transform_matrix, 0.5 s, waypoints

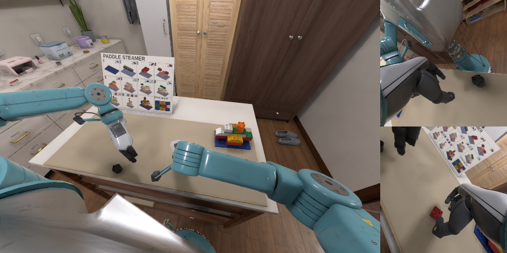R 348 187 37, 0 0 -100, 74 67 0, 27, tips 16 18 106, 16 76 108, 6 44 75. L 271 345 81, 2 0 -100, 40 92 0, 27, tips 15 -18 124, 15 -76 125, 6 -43 74. Base. Head 27 47. Camera 150 36 496, 61 31 -73, 45 -89 0
right matrix: -0.668 0.744 0.001 0.348 0.744 0.668 -0.003 0.187 -0.003 -0.002 -1.000 0.037; gripper: 0.027; thumb: 0.016 0.018 0.106; index: 0.016 0.076 0.108; middle: 0.006 0.044 0.075
left matrix: -0.917 0.399 0.018 0.271 0.399 0.917 -0.003 0.345 -0.017 0.005 -1.000 0.081; gripper: 0.027; thumb: 0.015 -0.018 0.124; index: 0.015 -0.076 0.125; middle: 0.006 -0.043 0.074
base: 0.000 0.000 0.000
head: 0.467 0.817

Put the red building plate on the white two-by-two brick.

right matrix: -0.668 0.744 0.001 0.348 0.744 0.668 0.000 0.187 -0.001 0.001 -1.000 0.038; thumb: 0.016 0.018 0.107; middle: 0.005 0.043 0.074
left matrix: -0.717 0.697 0.002 0.218 0.697 0.717 -0.001 0.389 -0.002 0.001 -1.000 0.056; thumb: 0.015 -0.017 0.124; index: 0.015 -0.075 0.125
head: 0.464 0.818
